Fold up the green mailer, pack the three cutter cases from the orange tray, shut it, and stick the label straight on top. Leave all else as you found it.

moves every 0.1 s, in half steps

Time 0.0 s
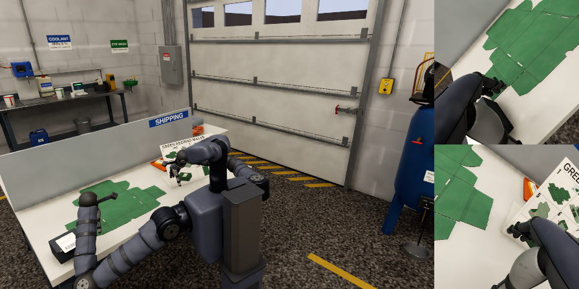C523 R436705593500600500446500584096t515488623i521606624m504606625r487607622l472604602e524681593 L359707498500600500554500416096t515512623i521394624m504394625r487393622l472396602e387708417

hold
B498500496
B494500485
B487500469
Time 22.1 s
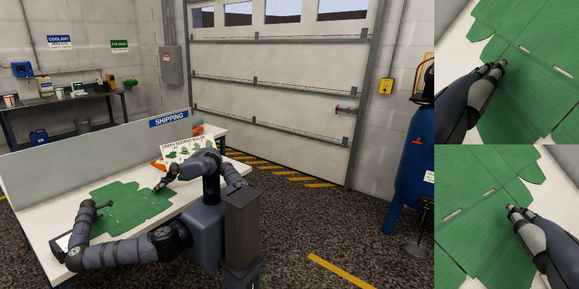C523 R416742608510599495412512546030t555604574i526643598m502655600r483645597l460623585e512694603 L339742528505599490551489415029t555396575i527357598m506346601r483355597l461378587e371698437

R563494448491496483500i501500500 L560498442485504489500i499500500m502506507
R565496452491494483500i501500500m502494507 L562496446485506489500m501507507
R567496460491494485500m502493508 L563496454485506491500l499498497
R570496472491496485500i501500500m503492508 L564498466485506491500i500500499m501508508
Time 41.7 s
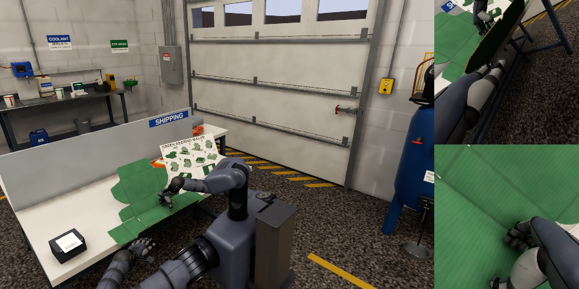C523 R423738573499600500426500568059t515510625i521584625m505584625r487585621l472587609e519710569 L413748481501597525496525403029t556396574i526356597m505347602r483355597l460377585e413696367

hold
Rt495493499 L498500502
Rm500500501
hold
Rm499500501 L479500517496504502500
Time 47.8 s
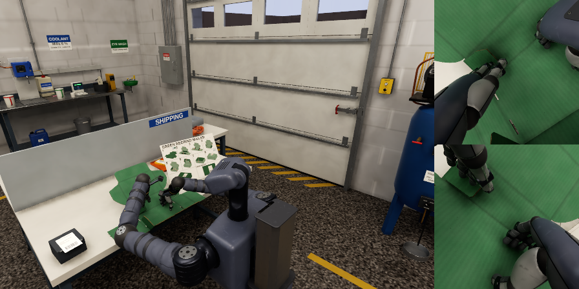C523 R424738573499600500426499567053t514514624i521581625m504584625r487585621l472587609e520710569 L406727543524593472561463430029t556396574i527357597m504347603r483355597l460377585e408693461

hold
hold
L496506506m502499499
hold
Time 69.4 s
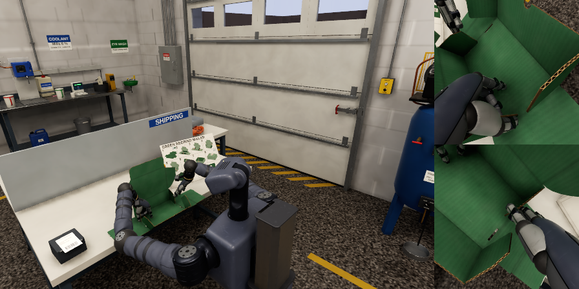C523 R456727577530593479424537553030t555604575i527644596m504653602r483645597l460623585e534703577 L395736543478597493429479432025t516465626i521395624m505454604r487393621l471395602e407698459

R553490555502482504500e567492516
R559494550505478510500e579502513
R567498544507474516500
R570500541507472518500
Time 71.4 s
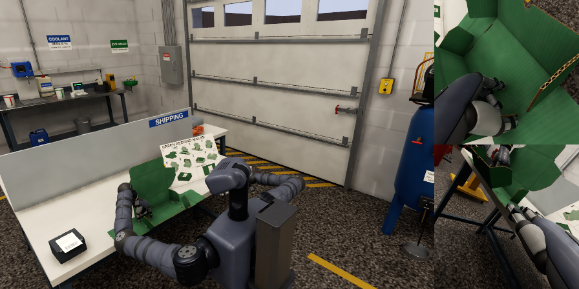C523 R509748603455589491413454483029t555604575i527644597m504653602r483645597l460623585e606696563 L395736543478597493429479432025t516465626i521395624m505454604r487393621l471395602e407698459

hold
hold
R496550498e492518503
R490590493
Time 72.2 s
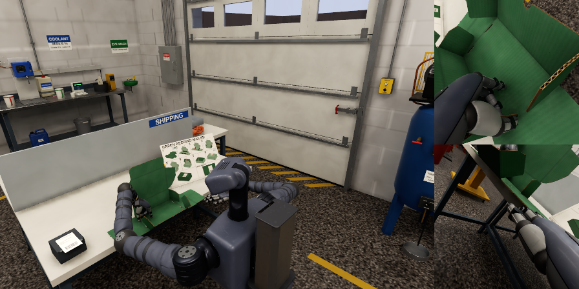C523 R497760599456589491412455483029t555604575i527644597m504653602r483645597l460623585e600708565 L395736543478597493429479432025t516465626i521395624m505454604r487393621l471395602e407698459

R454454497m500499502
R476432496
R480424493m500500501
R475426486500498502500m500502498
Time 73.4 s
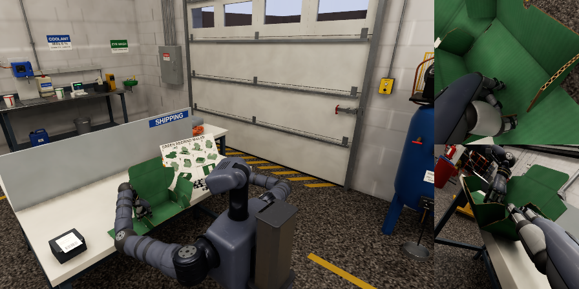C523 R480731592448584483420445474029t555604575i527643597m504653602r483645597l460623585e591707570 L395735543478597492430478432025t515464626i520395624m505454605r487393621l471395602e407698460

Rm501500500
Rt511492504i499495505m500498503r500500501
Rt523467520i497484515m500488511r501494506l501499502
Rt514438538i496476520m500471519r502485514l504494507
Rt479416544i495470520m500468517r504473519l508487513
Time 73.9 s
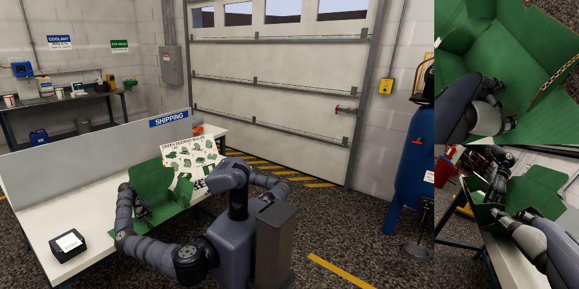C523 R480731592448583483421445475045t577574594i524628611m504638614r484638604l462621588e591707570 L395735543478597492430478432025t515464626i520395624m505454605r487393621l471395602e407698460

Rt441415529i497479512m500475510r504475516l509486513
Rt446445511i498487506m500484505r502483509l507491508
Rt468472498m501485502r501487504l503496503
Ri500498501m501488501l502496503
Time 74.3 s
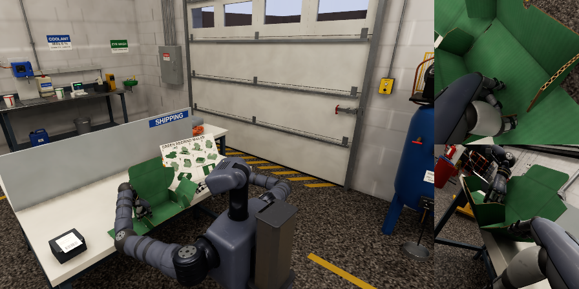C523 R480731592448584483420445474096t519492624i521606624m504608625r487611620l471607600e591707570 L395735543478597492430478432025t515464626i520395624m505454605r487393621l471395602e407698460

Rt496496498
Rm500497500
Rt499499500m500499500
Rm500501500
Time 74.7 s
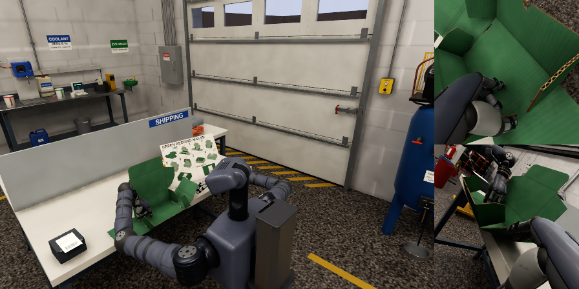C523 R480731592448584483421445474096t515487623i521606624m504601625r487607621l472604602e591707570 L395735543478597492430478432025t515464626i520395624m505454605r487393621l471395602e407698460

Rm500503500
Rm500504500
Rm500504500
Re494518498
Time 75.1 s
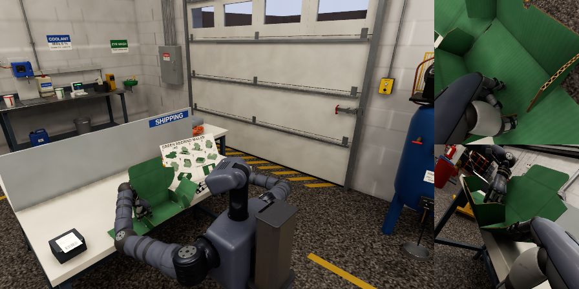C523 R480731592448584483420445474096t515487623i521606624m504605626r487607621l472604602e591707570 L395735543478597492430478432025t515464626i520395624m505454605r487393621l471395602e407698460

Rm500503500e491538491
Re487548489
Rm499502499e483550489
Re479552487
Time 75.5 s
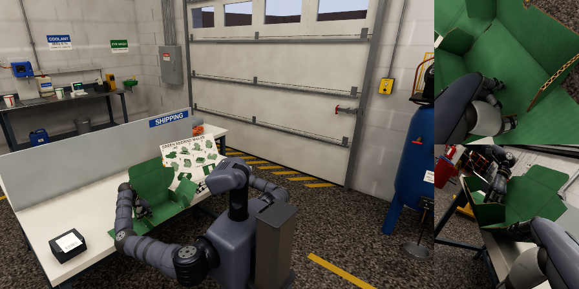C523 R480731592448584483421445474096t515487623i521606624m504607626r487607621l472604602e589717568 L395735543478597492430478432025t515464626i520395624m505454605r487393621l471395602e407698460

Re473554484
R496502502e467554484
Re463554482
Re457554481
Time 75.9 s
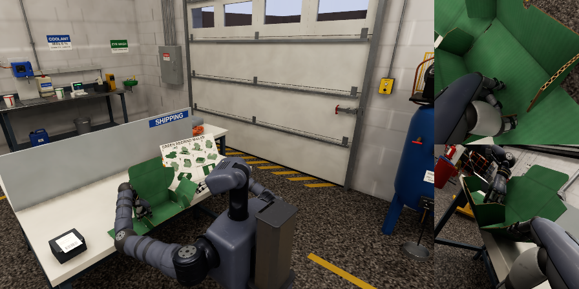C523 R480731592448583483421445475096t515487623i521606624m503607625r487607621l472605602e582729564 L395735543478597492430478432025t515464626i520395624m505454605r487393621l471395602e407698460

Rm501499500e453552481
Re465534488
hold
hold
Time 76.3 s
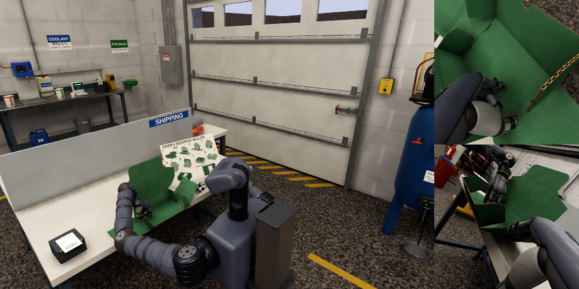C523 R480731592448584483420445474096t515487623i521606624m504606625r487607621l472605602e576736561 L395735543478597492430478432025t515464626i520395624m505454605r487393621l471395602e407698460

hold
R468488494500514504500
R441474482497528510500
R444476474495534512500
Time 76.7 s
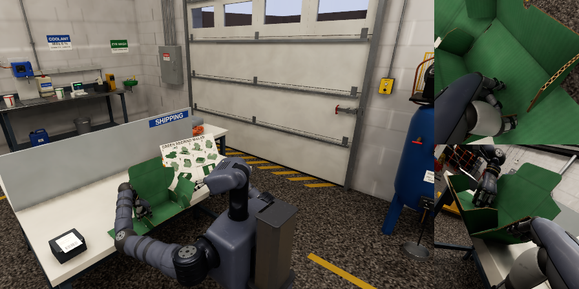C523 R473727589442581489420441486096t515487623i521604625m504606625r487607621l472605602e575738559 L395735543478597492430478432025t515464626i520395624m505454605r487393621l471395602e407698460

R460486473493536510500
R472494472493536510500
R476500472494536508500i500502499
R476502472492536507500i500503499e498534462
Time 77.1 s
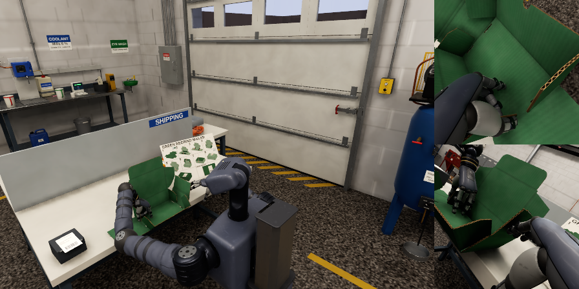C523 R467725583436577503424436511096t515487623i520604625m504606625r487607621l472605602e578743554 L395735543478597492430478432025t515464626i520395624m505454605r487393621l471395602e407698460

R476502470492536507500e481546455
R476502470494536508500i501503499e463554446
R476502472494534508500e448558437
R474502472493534510500
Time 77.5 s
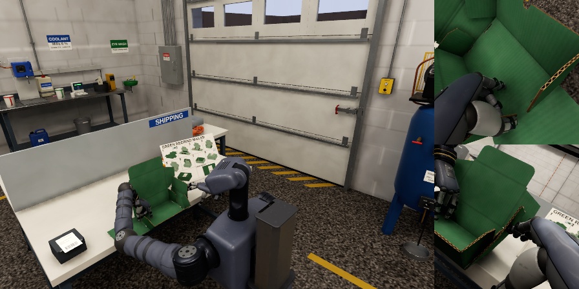C523 R462724577433572516435432534096t515487623i520605624m504606625r487607621l472605602e571754542 L395735543478597492430478432025t515464626i520395624m505454605r487393621l471395602e407698460

R472502470493536512500
R472502470491536511500
R474504472491532511500i502503499e434536410
R479506477489530515500e457522427
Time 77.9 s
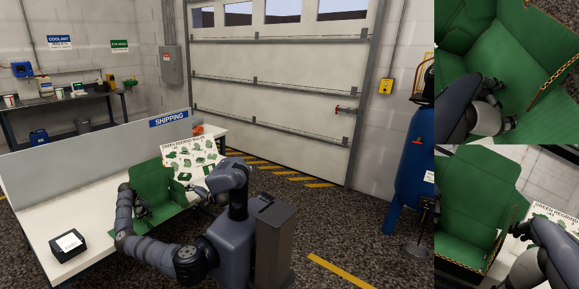C523 R458724571431567529453429553096t515487623i521607624m504606625r487607621l472605602e555765522 L395736543478597492430478432025t515464626i520395624m505454605r487393621l471395602e407698460

R481504483487528515500e468514444
R476498494486520507500e463502484
R469488508484512497500i501500500e454488531
R464484524483504487500i501499500e449474571
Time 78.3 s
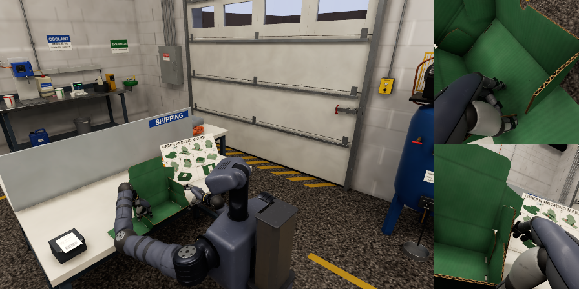C523 R453722570433568531464434566096t515487623i522608623m504606625r487607621l472605602e547765518 L395735543478597492430478432025t515464626i520395624m505454605r487393621l471395602e407698460

R460482533483500483500t500501500e448462593
R457486539485498483500i500499500e458458592
R462492538489498487500e469460574
R474496524494500494500i500499501e485476543
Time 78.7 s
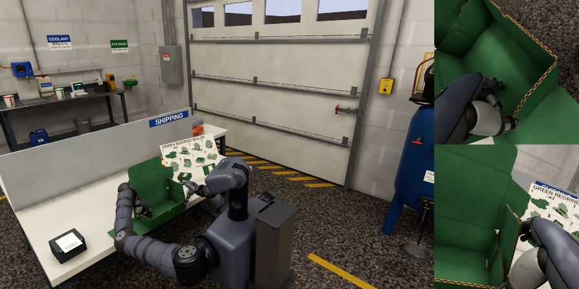C523 R446719577440577523457445572096t514485622i521607624m504606625r487607621l472605602e537757536 L395736543478597492430478432025t515464626i519395624m505454605r487393621l471395602e407698460

R489500509t501504501
Rt501505502 L494526498
Ri500498500
Rt502505502
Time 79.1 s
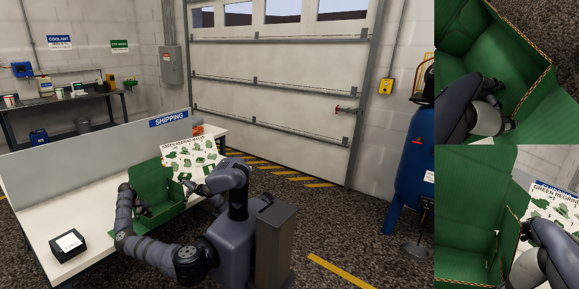C523 R445719577440577523457445572096t514486622i521605624m504606625r487607621l472605602e537756538 L395736543478597492430478432025t515464626i519394624m505454605r487393621l471395602e407698460

Rt502506502
hold
Rt501503501i500492503m500495500r500494501l500497502
R494504506502496500500t500501500i500483502m500487500r500487501l500491505
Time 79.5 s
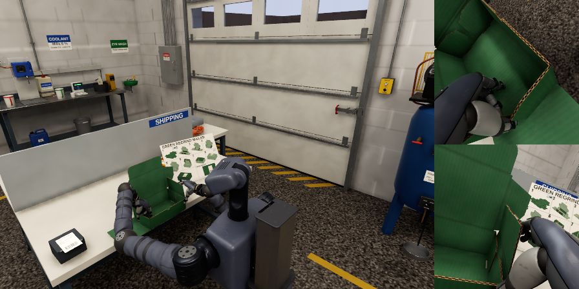C523 R445719577440577523457445572096t515487623i521604624m504605625r487605621l472604603e537756538 L395736543478597492430478432025t515464626i519394624m505454605r487393621l471395602e407698460

R494504506506494502500m500487500r500487500
R494504502510492501500m500488500r500489500l500491504
R494504496514488499500t500515504i500504500m500501500r500499500l500498501
R493506492516486495500
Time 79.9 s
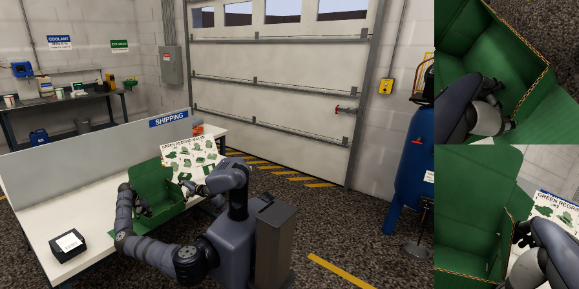C523 R445719577439575525452439563088t516490624i520594626m504593625r487592622l472594607e541756539 L395736543478597492430478432025t515464626i518394624m505454605r487393621l471395602e407698459

R493504490518484493500t499518503i501499500m500501500r500498500l500497501
R491504487520480493500
R491504487520476495500
R493504488516474493500
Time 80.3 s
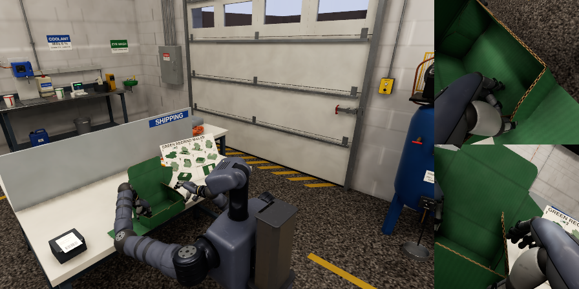C523 R444719574439574527442434549080t516498625i519593625m504593625r488589622l472591609e547754544 L395736543478597492430478432025t515464626i518395624m505454605r487393621l471395602e407698459

R493506490511474491500
R491510491509470491500t500507500m500499500
R493512492507468490500r500499500
R496514494505468490500i501496500m500498500l501499500
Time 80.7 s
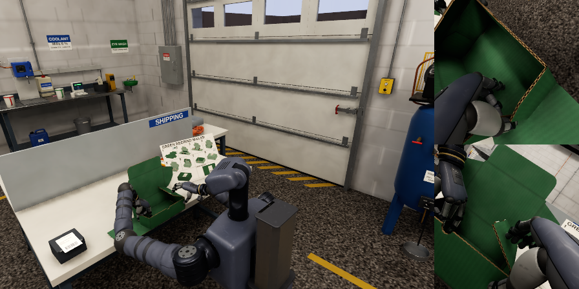C523 R443720571439577518428436528074t515504625i520593625m504592625r488589622l472591609e553748553 L395736543478597492430478432025t515464626i518395624m505454605r487393621l471395602e407698459

R498514496503468490500t500505500i501495500m500498500r500498500l501498501
R500512500501468488500t500505500i501494500m500497500r500497500l500497501
R502510502499470484500t500505500m500497500r500496500l500497500
R504506504499472484500t499505500i501494501m500496500r500496500l500496500
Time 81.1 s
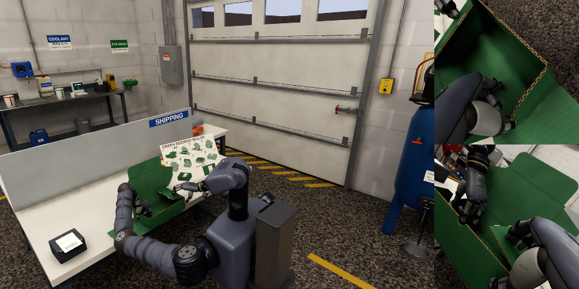C523 R444722570444582506418443509066t516508625i520590625m504589625r488585622l473586609e559739562 L395736543478597492430478431025t515464626i518394624m505454605r487393621l471395602e407698459

R504506506501474484500t499504500i501494501r500497500
R505506508501470486500t499504500i500494500m500496500r500497500l500498500
R507506510501466490500l500498500
R503504514501466492500t499503500i500495500m500496500r500497500l500498500
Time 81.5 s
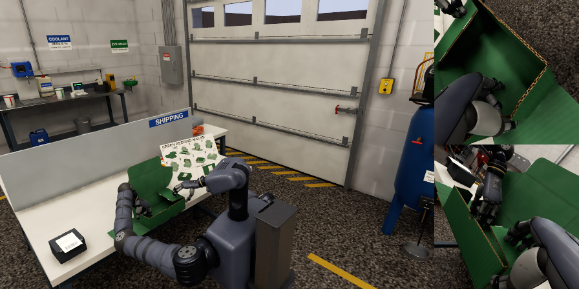C523 R447722571451587495414450489059t515512625i521586625m504587625r488582622l473583609e560731568 L395736543478597492430478431025t515464626i518394624m505454605r487393621l471395602e407698459

R495504516501466492500t500493499i500502500m500501500r500507500l500507499
R485506513501466492500i501503500m500502500
R483506511500472494500i501504500
R488506505m500502500
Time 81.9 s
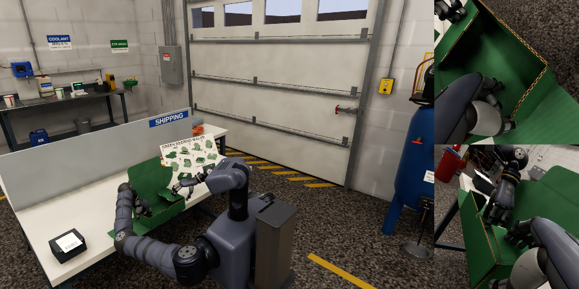C523 R445722573456589485417454470068t515506624i521589625m504588625r488589622l473590608e552727570 L395736543478597492430479432025t515464626i518394624m505454605r487393621l471395602e407698459

Ri500501500
Ri499499500
R498502502500500500500m499501501 L498504502500500500500
hold
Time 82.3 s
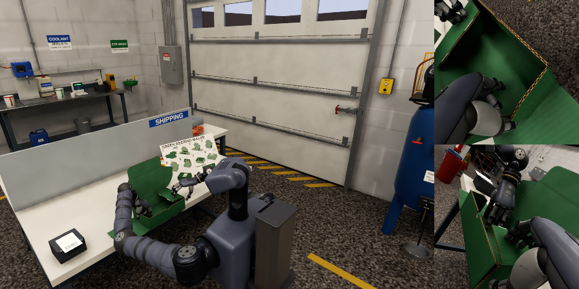C523 R445722574456589485417453470069t515505624i521589625m504590625r488589622l473591608e552727570 L395735543478597493430480431025t515464626i520396625m505454605r487393621l471395602e407699459

Rm500500501 Lt499494498
Ri500498500 Lt499493497
Rm500498500 Lt498493497
Rm500498500 Lt498490496
